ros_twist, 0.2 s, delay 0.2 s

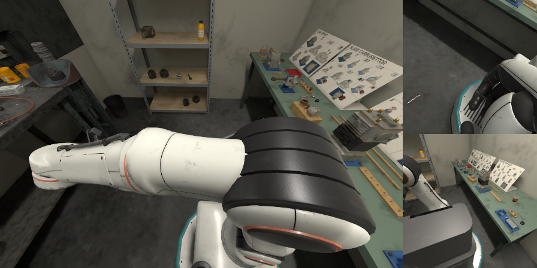R 235 394 846, 17 18 -97, 22 -97 -14, 10, tips 25 45 155, 25 90 157, 9 61 105, -14 57 94, -30 55 85. Base. Head 3 49. Camera 17 162 1376, 65 3 -76, 5 -100 0

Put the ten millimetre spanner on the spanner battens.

twist: {linear: {x: 0.000, y: -0.001, z: -0.089}, angular: {x: 0.00, y: 0.00, z: 0.00}}
gripper: {position: 0.009}
thumb: {thumb_x: 0.000, thumb_y: 0.000, thumb_z: 0.000}
index: {index_x: 0.000, index_y: 0.000, index_z: 0.000}
middle: {middle_x: 0.000, middle_y: 0.000, middle_z: 0.000}
ring: {ring_x: 0.000, ring_y: 0.000, ring_z: 0.000}
little: {little_x: 0.000, little_y: 0.000, little_z: 0.000}
cmd_vel: {linear: {x: 0.000, y: 0.000}, angular: {z: 0.00}}
head: {pan: 0.00, tilt: 0.00}
